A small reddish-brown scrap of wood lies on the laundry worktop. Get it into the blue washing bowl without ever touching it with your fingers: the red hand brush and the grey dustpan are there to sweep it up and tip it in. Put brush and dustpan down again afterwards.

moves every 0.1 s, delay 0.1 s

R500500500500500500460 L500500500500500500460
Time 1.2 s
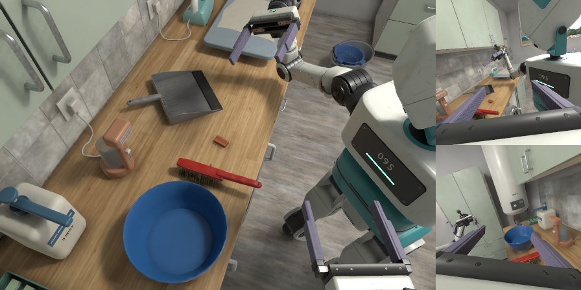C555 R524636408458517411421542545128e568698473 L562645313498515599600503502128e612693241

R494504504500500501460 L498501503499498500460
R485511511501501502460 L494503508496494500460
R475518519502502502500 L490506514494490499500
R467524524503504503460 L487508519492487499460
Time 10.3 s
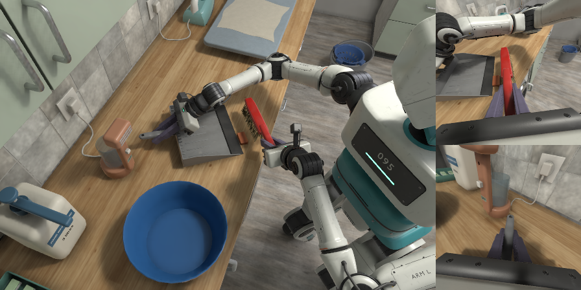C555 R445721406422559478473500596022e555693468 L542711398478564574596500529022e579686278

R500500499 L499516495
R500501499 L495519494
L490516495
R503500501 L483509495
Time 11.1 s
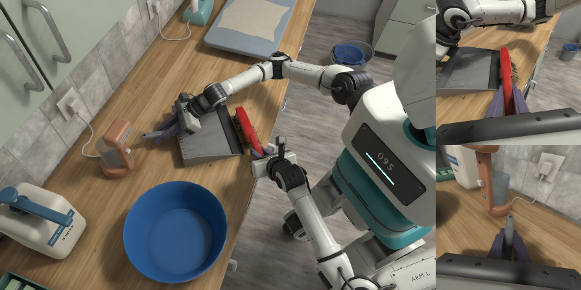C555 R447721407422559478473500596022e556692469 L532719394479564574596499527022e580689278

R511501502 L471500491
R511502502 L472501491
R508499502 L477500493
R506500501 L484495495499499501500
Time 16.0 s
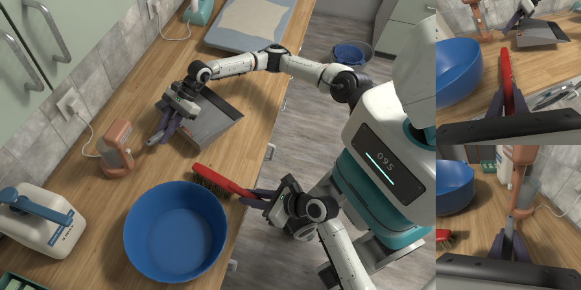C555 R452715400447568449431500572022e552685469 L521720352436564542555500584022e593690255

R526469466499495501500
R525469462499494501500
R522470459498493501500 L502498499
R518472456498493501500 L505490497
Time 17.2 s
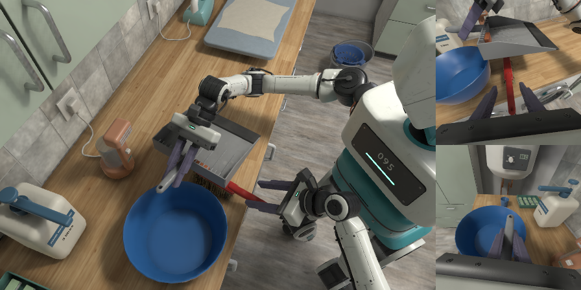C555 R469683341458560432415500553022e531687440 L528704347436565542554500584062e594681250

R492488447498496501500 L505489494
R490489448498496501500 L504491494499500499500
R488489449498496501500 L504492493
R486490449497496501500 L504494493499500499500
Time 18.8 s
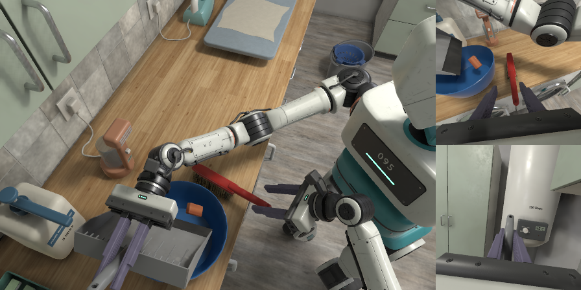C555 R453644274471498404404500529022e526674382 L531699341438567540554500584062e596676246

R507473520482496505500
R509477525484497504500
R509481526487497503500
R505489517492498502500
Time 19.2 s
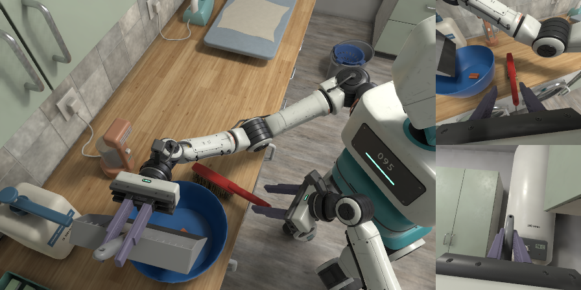C555 R457633283477472407403501523022e528683383 L531699341438567540554500584062e596676246

hold
hold
hold
hold
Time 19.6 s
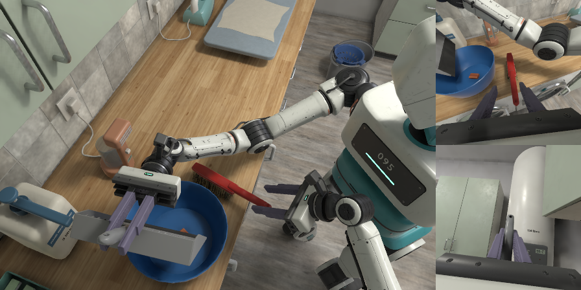C555 R457631286479467408402500522022e529686384 L531699341438567540554500584062e596676246

hold
hold
R500499499
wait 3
R505496509503499500500e498502507
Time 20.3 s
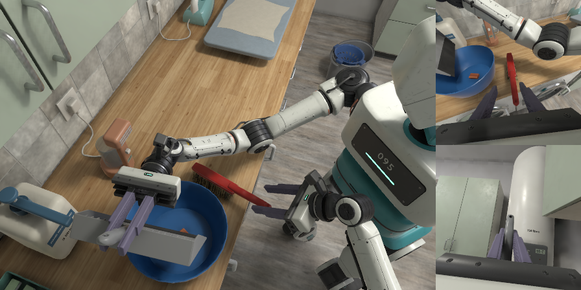C555 R457631286479468408402500522022e529686384 L531699341438567540554500584062e596676246

R510494520506498499500
R515496532511499498500
R521502539514501497500
R523512542515504497500
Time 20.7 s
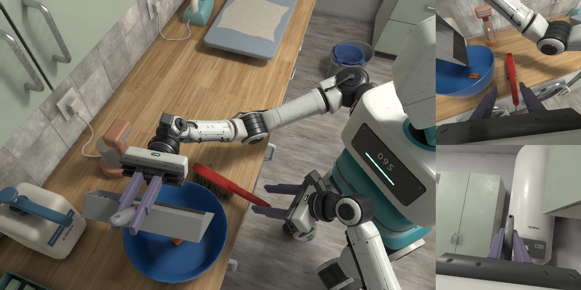C555 R462630296479479404402500522022e527688393 L531699341438567540554500584062e596676246

R524522542516506497500
R521530541515508496500e505510550
R517534541514509495500
R513536541514509495500
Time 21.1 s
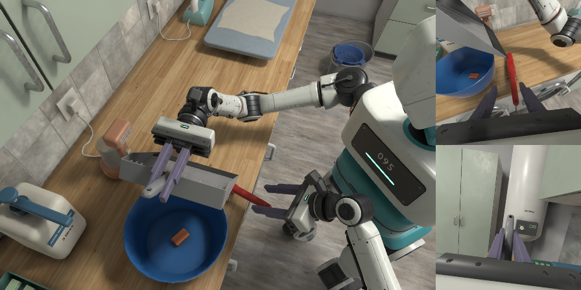C555 R472640315467502406406500533022e526692417 L531699341438567540554500584062e596676246

R510538541514508495500
R506540540513507494500 L500500500499500500500
R503541540512506494500
R499541541512505494500
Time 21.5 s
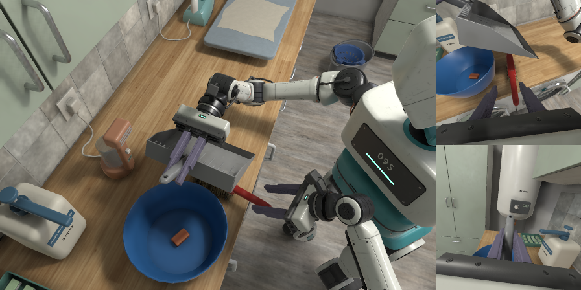C555 R475657332457522413410500544022e532694436 L531699341438568540554500584062e596676246

R497541542511504494500
R494540541511502494500
R492539540511501494500
R490538540510499494500e515497521
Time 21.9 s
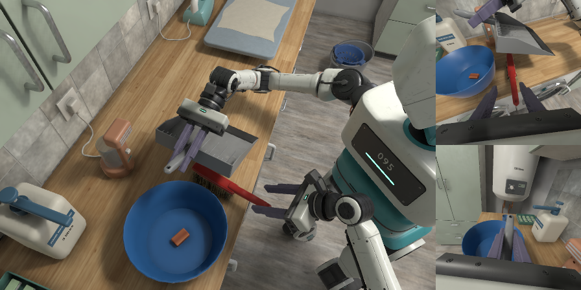C555 R474674350455539419413500549022e540694451 L531699341438568539554500584062e596676246

R488538540509498495500
R486538539509497495500 L500500500
R485538537509496495500
R485538535509495496500
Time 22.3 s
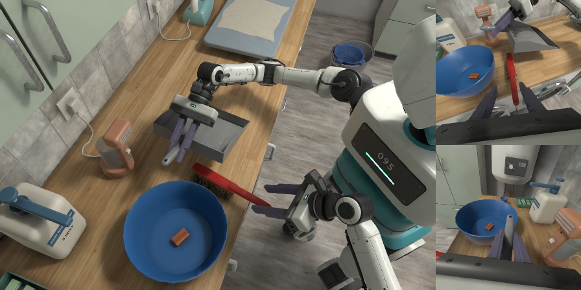C555 R468691368461551423411500545022e546693459 L531699341438568539554500584062e596676246

R485539533508495497500
R486538528507495497500
R488537522506496498500
R491533516504497499500
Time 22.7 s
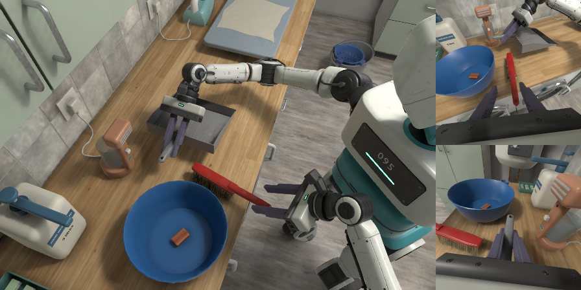C555 R462708381470560425407500537022e547693460 L531699341438568539554500584062e596676246

R495530511503498499500
R497524506503499499500
R498519503
R499513502502500499500
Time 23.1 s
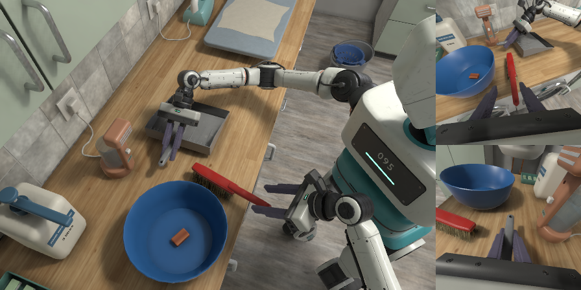C555 R459720385473562426406500534022e547696458 L531699341438568539554500584062e596676246

R500508501
hold
hold
hold
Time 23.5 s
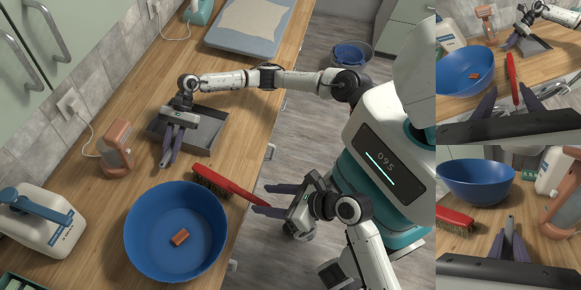C555 R459724385473562427406500534022e547697458 L531699341438568539554500584062e596676246

hold
hold
R501500500501500500540
hold
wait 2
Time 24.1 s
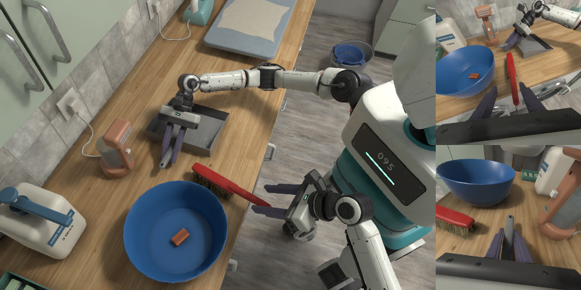C555 R459723385473562427406500534038e547697458 L531699341438568539554500584062e596676246

hold
hold
R500499501
R501492503
R502483506
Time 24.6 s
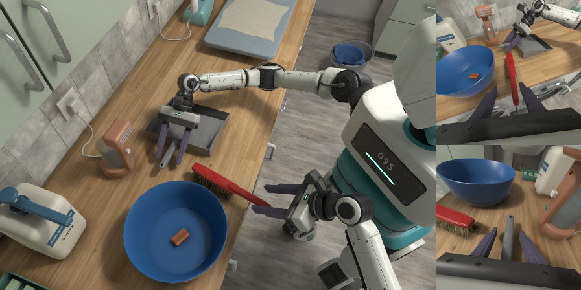C555 R459723385473563427406500534062e547696458 L531699341438568539554500584062e596676246

R504473510e500493505
R505466513e500489507
R506462517
R507460519
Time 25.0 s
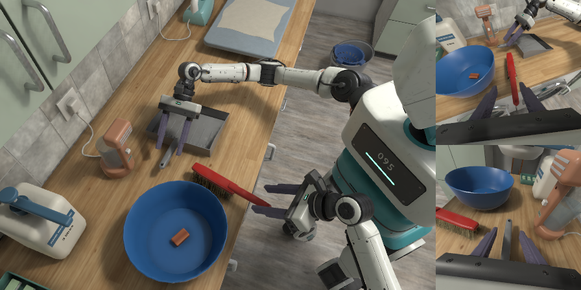C555 R461712389473563427406500534062e547693461 L531699341438568539554500584062e596676246

R507463518
R506470516
R504478513
R503485509
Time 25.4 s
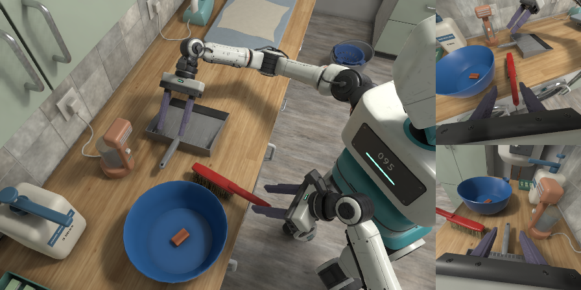C555 R463697397473563427406500534062e547685465 L531699341438568539554500584062e596676246

R502492505
hold
R500500500
hold
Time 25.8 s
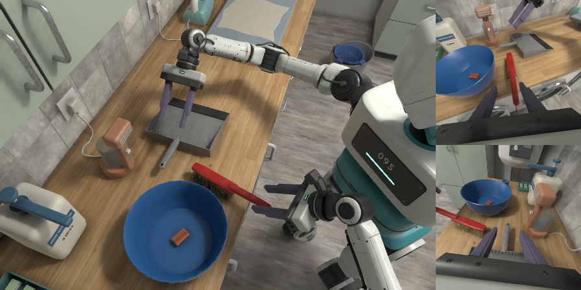C555 R464692400473563427406500534062e548683466 L531699341438568539554500584062e596676246

hold
hold
hold
hold
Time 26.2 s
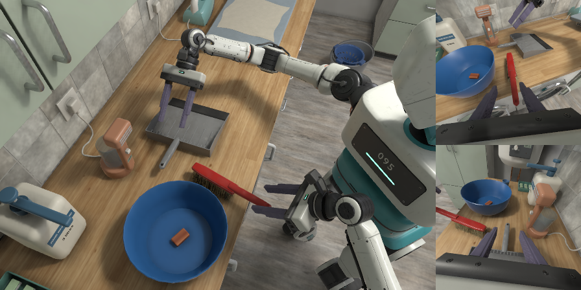C555 R464692400473563427406500534062e548683466 L531699341438568539554500584062e596676246

hold
hold
hold
hold
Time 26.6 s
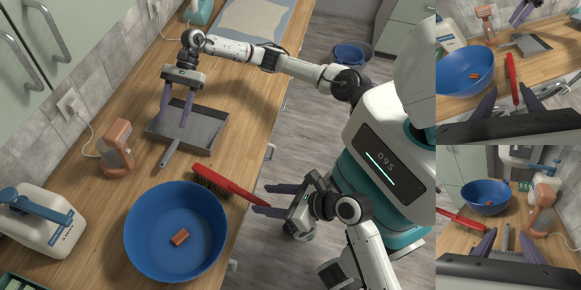C555 R464692400473563427406500534062e548683466 L531699341438568539554500584062e596676246

done
